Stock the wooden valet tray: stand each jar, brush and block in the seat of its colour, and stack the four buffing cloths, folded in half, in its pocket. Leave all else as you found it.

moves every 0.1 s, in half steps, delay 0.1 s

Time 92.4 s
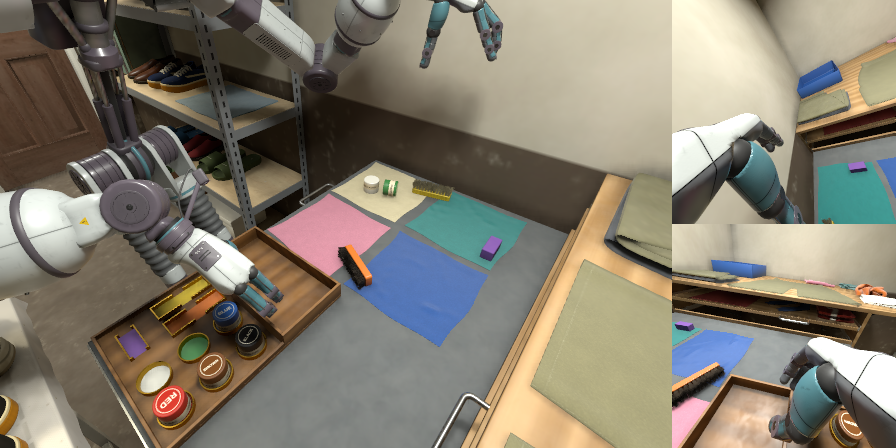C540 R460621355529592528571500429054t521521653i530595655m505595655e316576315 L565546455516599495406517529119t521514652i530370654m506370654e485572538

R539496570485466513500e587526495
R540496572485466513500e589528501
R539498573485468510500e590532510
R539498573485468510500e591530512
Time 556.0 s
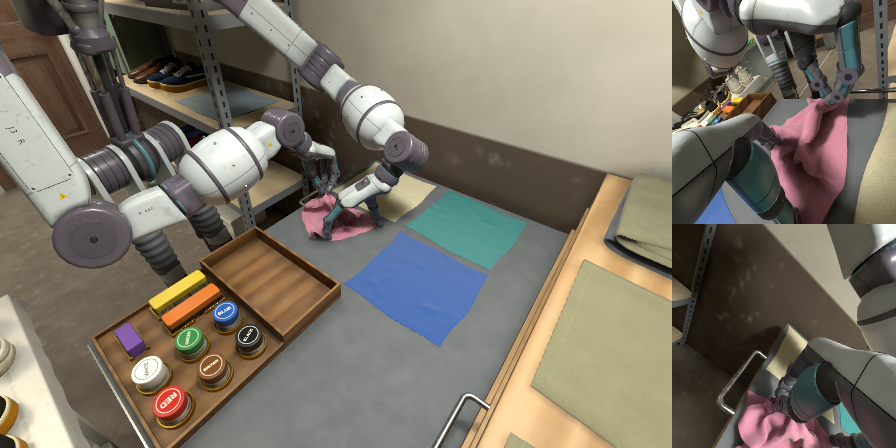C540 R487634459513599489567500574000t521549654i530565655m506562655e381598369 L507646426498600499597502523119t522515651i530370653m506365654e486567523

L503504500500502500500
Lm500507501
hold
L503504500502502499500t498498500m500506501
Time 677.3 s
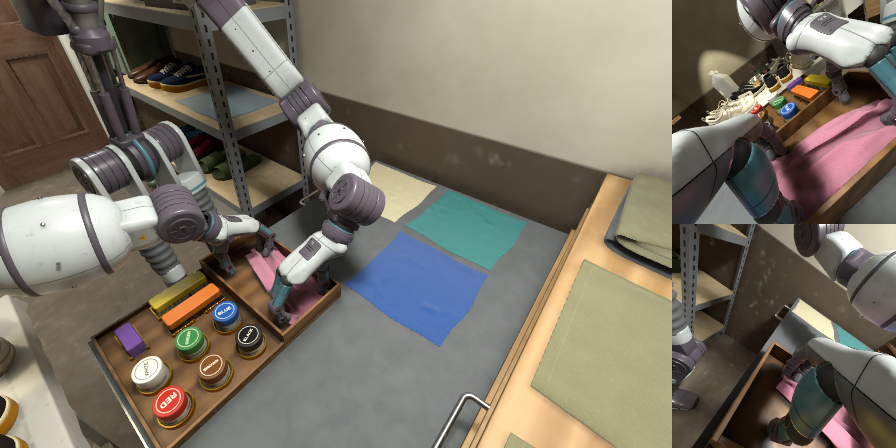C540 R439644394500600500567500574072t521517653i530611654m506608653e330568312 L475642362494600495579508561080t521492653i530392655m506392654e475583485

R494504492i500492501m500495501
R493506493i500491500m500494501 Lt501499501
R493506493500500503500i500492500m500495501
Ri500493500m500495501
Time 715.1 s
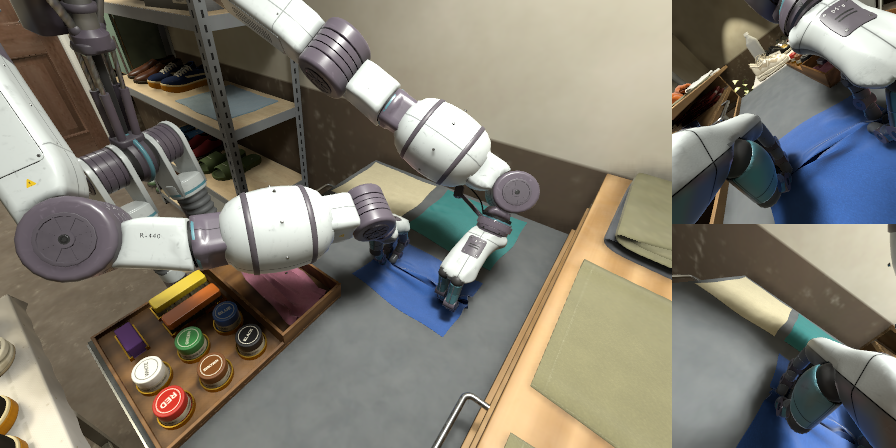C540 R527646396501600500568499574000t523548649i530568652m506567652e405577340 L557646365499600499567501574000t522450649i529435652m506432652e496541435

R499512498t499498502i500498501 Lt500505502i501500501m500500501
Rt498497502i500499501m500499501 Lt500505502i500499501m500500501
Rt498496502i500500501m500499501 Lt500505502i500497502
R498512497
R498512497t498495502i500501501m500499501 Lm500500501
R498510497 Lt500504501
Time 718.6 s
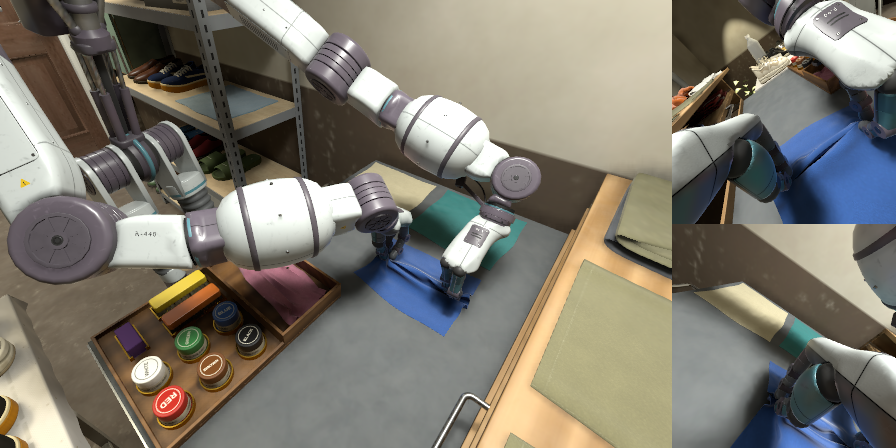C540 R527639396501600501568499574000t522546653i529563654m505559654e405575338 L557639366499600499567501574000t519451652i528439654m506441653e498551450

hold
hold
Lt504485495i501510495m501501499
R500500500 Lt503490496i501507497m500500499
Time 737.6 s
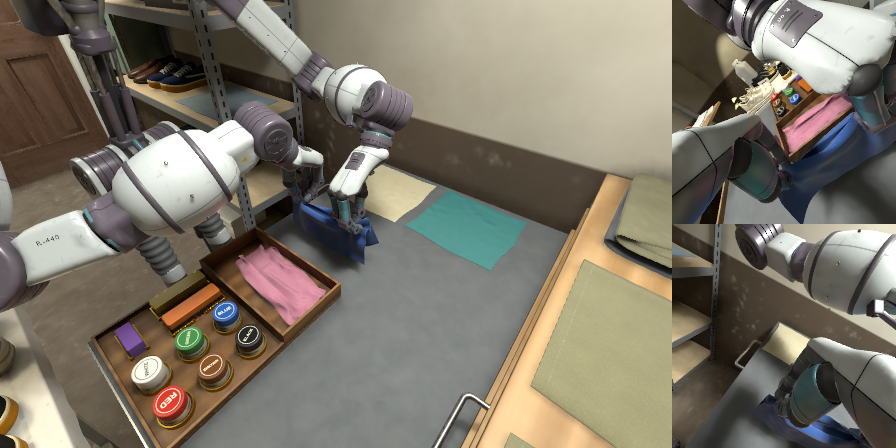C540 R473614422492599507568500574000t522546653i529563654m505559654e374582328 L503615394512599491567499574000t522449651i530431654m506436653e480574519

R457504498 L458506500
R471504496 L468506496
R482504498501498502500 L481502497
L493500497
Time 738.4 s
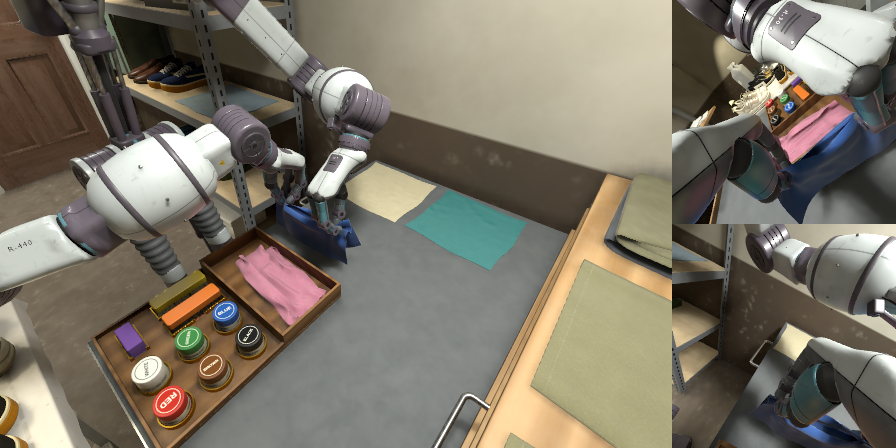C540 R464616422491599508567500574000t522546653i529563654m505559654e366582326 L493617394512599490567499574000t522449651i530431654m506436653e477575521

hold
hold
hold
hold
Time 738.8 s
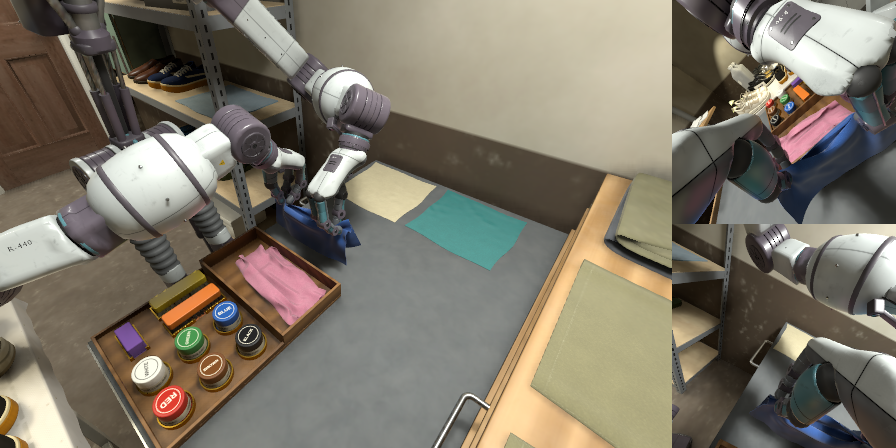C540 R464616422491599508567500574000t522546653i529563654m505559654e366582326 L493616394512599490567499574000t522449651i530431654m506436653e477575521

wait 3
R498500497 L498502497
R494502492 L494502492
R490504482 L490504482
R486506476 L487506475
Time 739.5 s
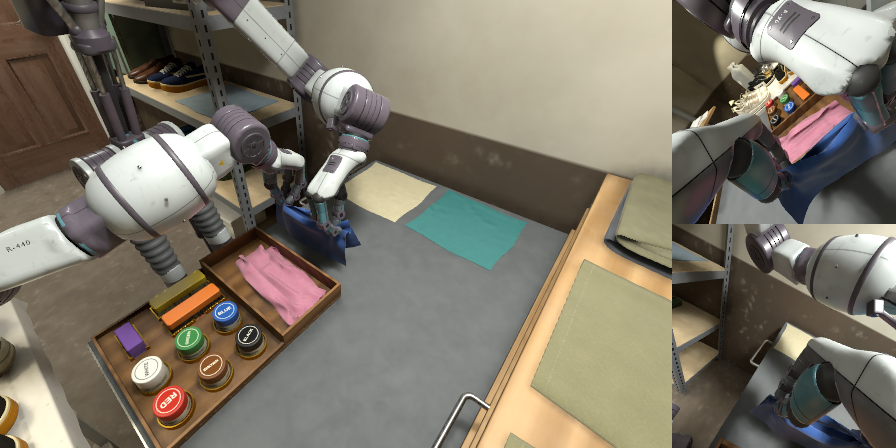C540 R463616421491599508567500574000t522546653i529563654m505559654e366582325 L493617393512599490567499574000t522449651i530431654m506436653e477576521

R481508469 L481508469
R476510466 L476510466
R473512465499502498500 L474510462
R470512465 L472510463501500502500
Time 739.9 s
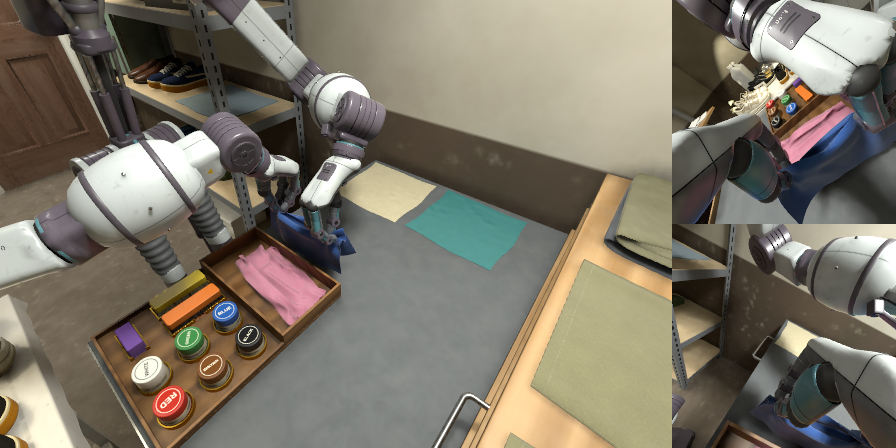C540 R460617416491599508567500574000t522546653i529563654m505559654e360579321 L489618388512599491567499574000t522449651i530431654m506436653e476578516

R469512466497500500500 L470512465502500503500
R472512466 L470514467502500503500
R471516469499500498500 L473516468502498503500
R471518469498500497500 L473516468502500503500
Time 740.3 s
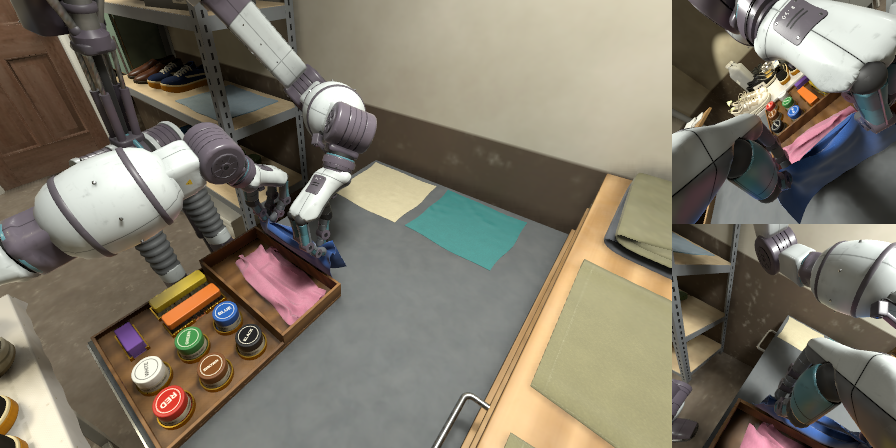C540 R454620409492599507567500574000t522546653i529563654m505559654e352576317 L483621380510599492567499574000t522449651i530431654m506436653e475581509

R469518470 L473518468502500503500
R471520469496500498500 L471520469502500503500
R472522471496500498500 L474522469502500503500
R472524471495500496500 L474524469502500506500
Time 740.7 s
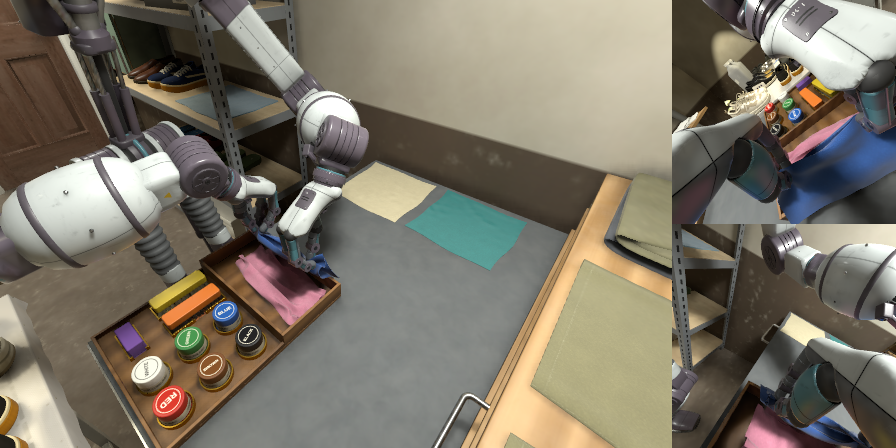C540 R448623403494600505567500574000t522546653i529563654m505559654e343572313 L478624374508600494567500574000t522449651i530431654m506436653e473583503

R473524472496500498500 L477524470502500506500
R472526473494500499500 L475526471502500506500
R476528476493500500500 L477528474499500506500
R476530476493500500500 L477530474499500508500
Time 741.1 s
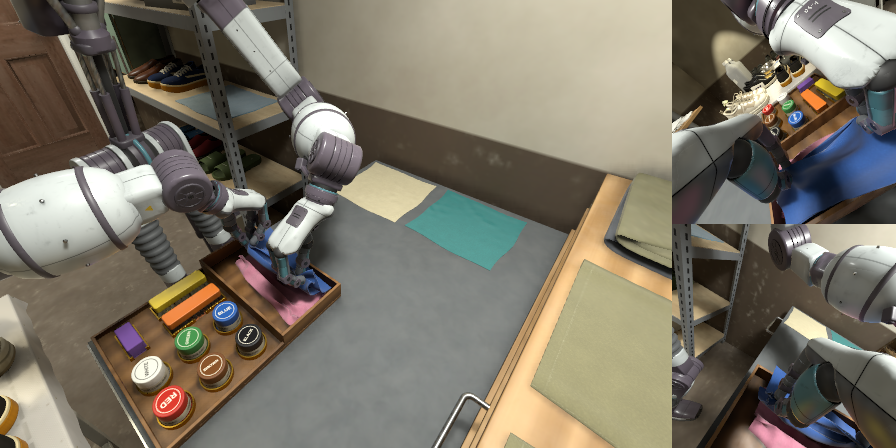C540 R443628397496600502567502574000t522546653i529563654m505559654e336569311 L473629368504600496567501574000t522449651i530431654m506436653e471585496

R478532476492500503500 L478532476499500508500
R480532478492500503500 L481532477499500508500
R483530483492500503500 L483530480496500508500
R485526486492500503500 L488528486496500508500
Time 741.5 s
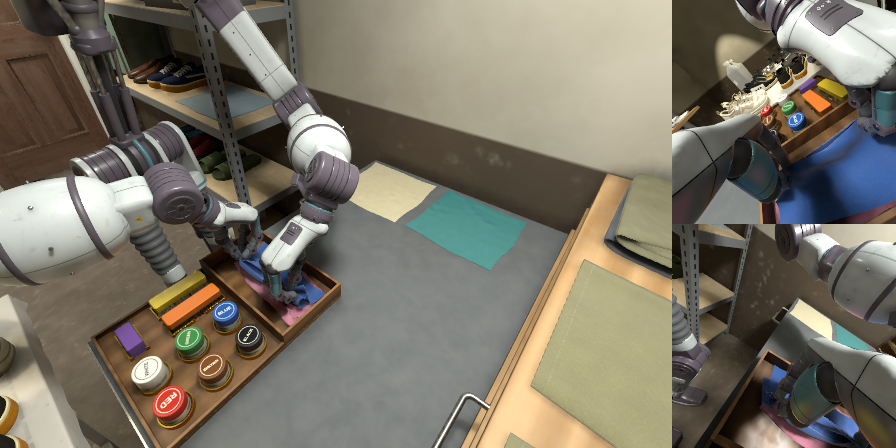C540 R438635392494600497567506574000t522546653i529563654m505559654e332567310 L468636363498600495567505574000t522449651i530431654m506436653e468588491

R490518490494500502500 L490520490496500505500
R494512495496500501500 L494512495498500504500
hold
L500502500
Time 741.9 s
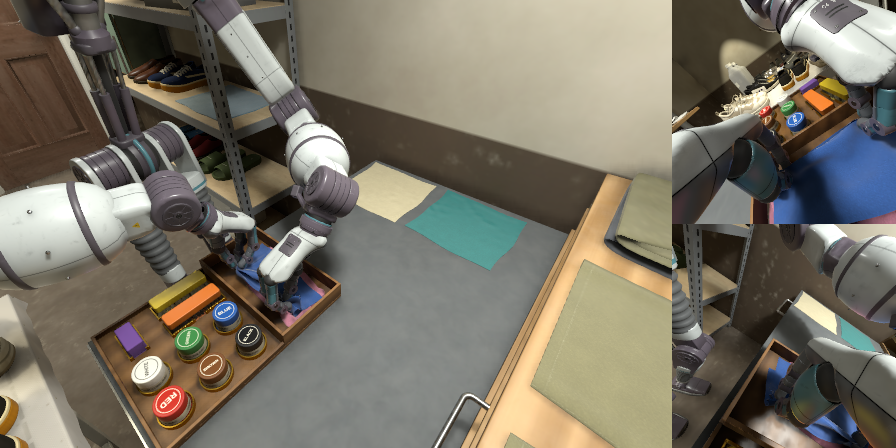C540 R436639389493599493567510573000t522546653i529563654m505559654e330567310 L466640361493600492567510574000t522449651i530431654m506436653e466589490

R500500500
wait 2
R499500498498500501500
R498502497497500502500 L500500500498500501500
R495502496495500503500 L499502498495500503500
R493504493495500506500 L499502498492500506500
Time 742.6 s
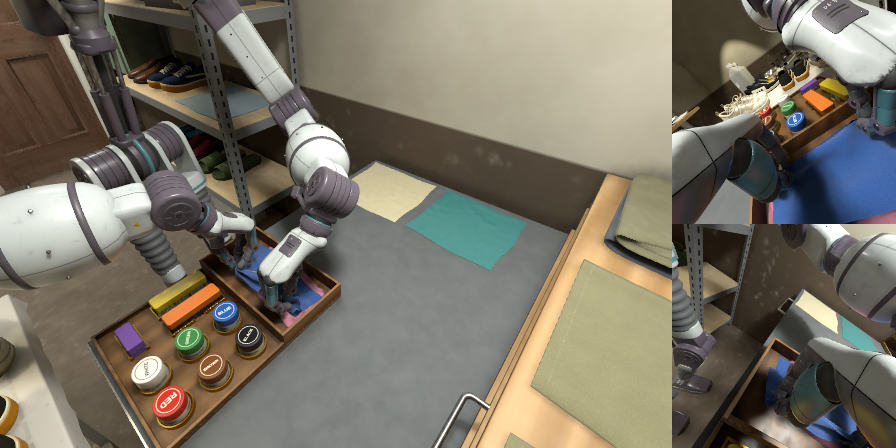C540 R436639389493599491567511573000t522546653i529563654m505559654e331567310 L466640361493599492567511574000t522449651i530431654m506436653e465589490

R491504491491500509500 L498502497491500509500
R489506488490500510500 L498502497491500509500
R490504490491500509500 L498502497491500509500
R492504489493500507500 L496502498493500507500
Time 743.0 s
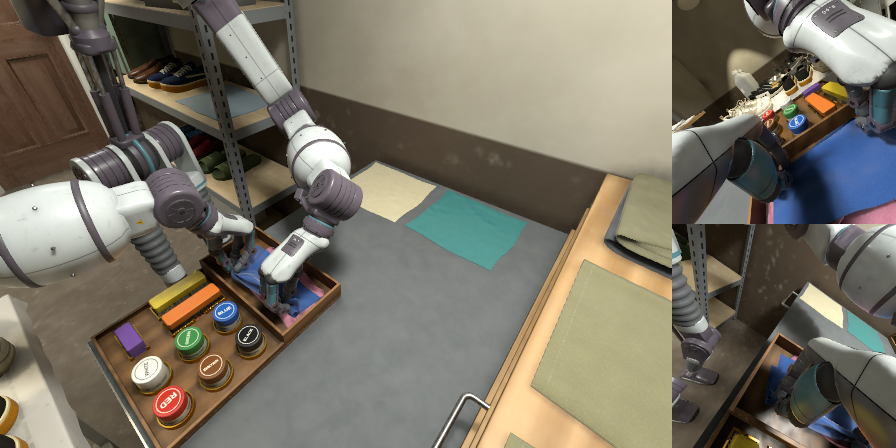C540 R434640387488598486566519572000t522546653i529563654m505559654e332568310 L465640360488598487566518573000t522449651i530431654m506436653e464590491

R495502493493500505500 L496502498493500505500
R495502496
R497502500498500501500 L500502500498500501500
L502500499
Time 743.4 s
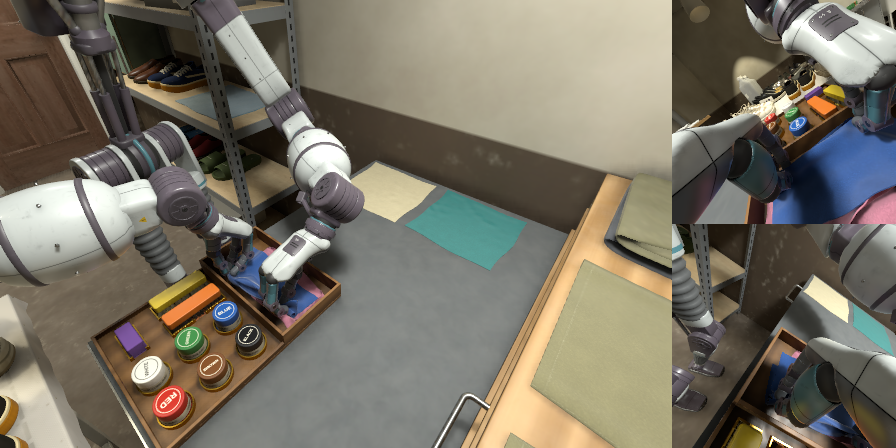C540 R432641385484597482566524572000t522546653i529563654m505559654e333568310 L464641359484597482565523572000t522449651i530431654m506436653e462591491

hold
hold
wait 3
R501500502 L501500502
R505500504 L502500503
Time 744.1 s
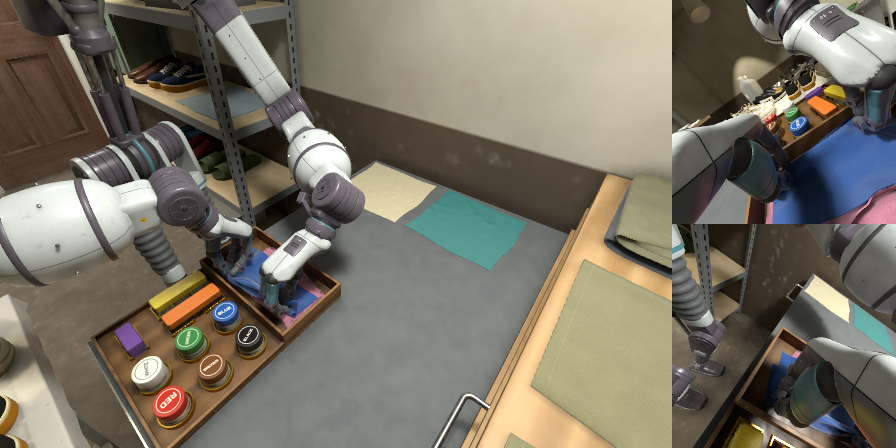C540 R432641385484597482566524572000t522546653i529563654m505559654e333568310 L464641359484597482565524572000t522449651i530431654m506436653e462591491

R507500507 L503500505
R510500510 L505500507
R511500512 L506500505
R512500514 L506500505
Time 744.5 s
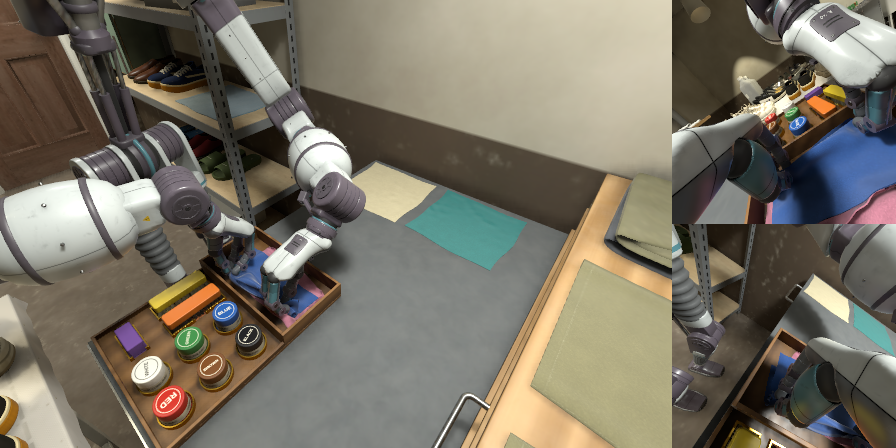C540 R433641386484597482566524572000t522546653i529563654m505559654e335569311 L465641360484597482565524572000t522449651i530431654m506436653e462591492

R511500512 L506500505
R510500510 L505500507
R509500509 L503500505
R505500507 L502500503
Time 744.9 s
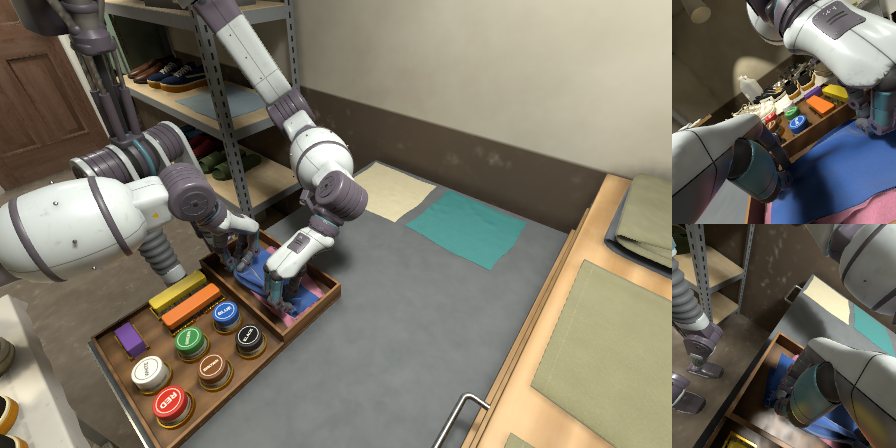C540 R435641389484597482565524572000t522546653i529563654m505559654e337571313 L466641361484597482565524572000t522449651i530431654m506436653e463591493

R502500503
R501500502
L500500500
hold
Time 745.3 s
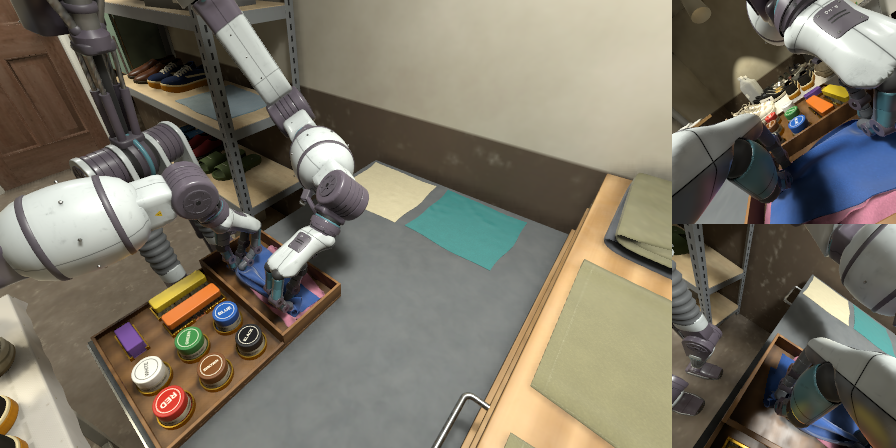C540 R436641390484597482565524572000t522546653i529563654m505559654e338572314 L466641362484597482565524572000t522449651i530431654m506436653e463591493

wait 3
R504498502 L502498503
R506494505502498499500 L506494505500500497500
R510488510506498498500 L510488510502500496500
R513482515508500497500 L513484515505500494500
R519478521509500496500 L517478520506500491500
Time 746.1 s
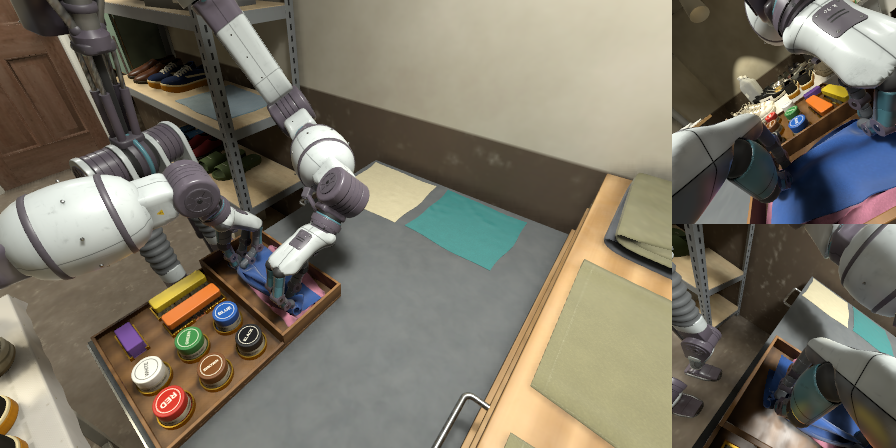C540 R437640391485597483565523573000t522546653i529563654m505559654e339572314 L468639363486597483566522572000t522449651i530431654m506436653e464590494

R523474523508500494500 L520474522506500491500
R523470523510500493500 L522470524506500491500
R520468522511502495500 L520470522506500491500
R519468521511500495500 L518468522505500489500
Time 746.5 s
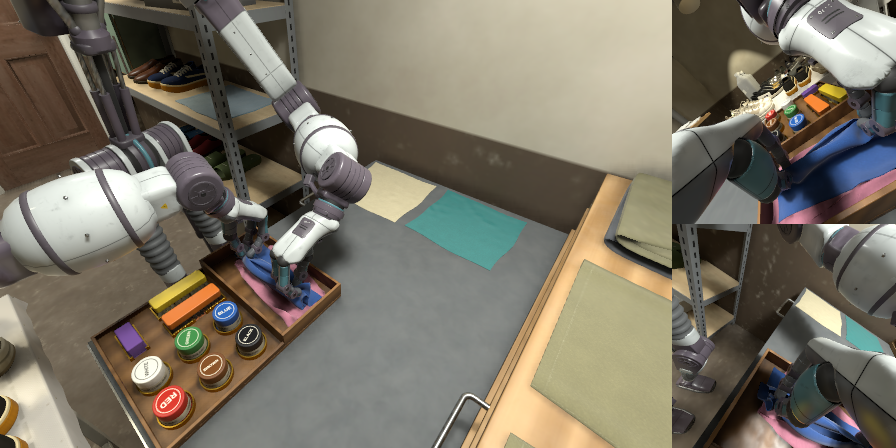C540 R442635395488599489566516574000t522546653i529563654m505559654e341573314 L472635367492599487567515573000t522449651i530431654m506436653e467588498

R519468521511500495500 L517468520505500489500
R518466519511500495500 L517466520506500488500
R517466517511502495500 L515464519506500488500
R516464516511502495500 L513462515506500488500
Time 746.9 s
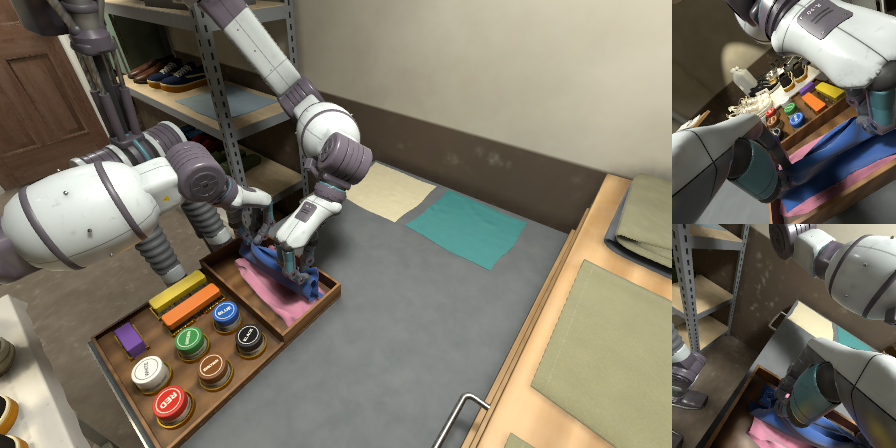C540 R446628400491600497566508574000t522546653i529563654m505559654e343573314 L475628372499600490567508574000t522449651i530431654m506436653e471585501

R512462514512500496500 L511462512506500491500
R509462509510500498500 L507464510503500493500e510492503
R505468504 L505468507499500496500
R504476502503500500500 L501478504
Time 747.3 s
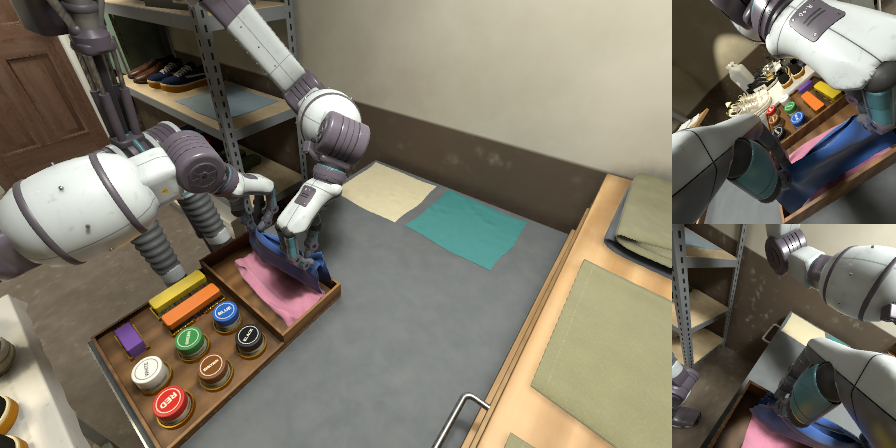C540 R448620403494600504567501574000t522546653i529563654m505559654e344573314 L478621374506600493567501574000t522449651i530431654m506436653e475582502

R501484502501500502500 L503484500
R501492502
R500498500
hold
